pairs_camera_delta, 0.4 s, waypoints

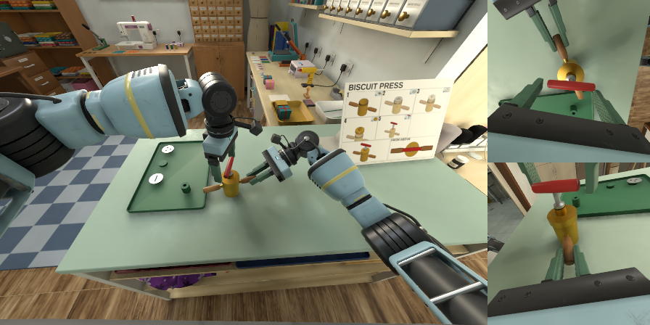R 27 53 548, -84 53 16, -31 -69 66, 19. L -54 8 478, 0 70 72, -30 68 -66, 94. Base. Camera 471, 0 -70 -71

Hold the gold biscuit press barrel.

R: position x=+0 y=+0 z=+0 rotation rx=-0.2 ry=+0.1 rz=-0.1 grip=-12 | L: position x=+9 y=+2 z=-2 rotation rx=+0.2 ry=+0.0 rz=-0.1 | base forward=+0 left=+0 turn_left=+0.0
